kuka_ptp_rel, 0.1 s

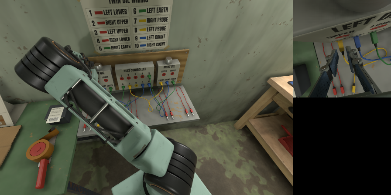R joints -34 52 -38 83 33 40 10, 679 82 154, 29 -9 -95, -35 -94 -2, 23. Torso joints 414. Camera -11 96 749, 58 -34 -74, -50 -87 0

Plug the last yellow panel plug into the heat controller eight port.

PTP_REL {A1 -0.66, A2 -3.86, A3 1.69, A4 5.30, A5 -0.80, A6 -3.27, A7 -4.87}
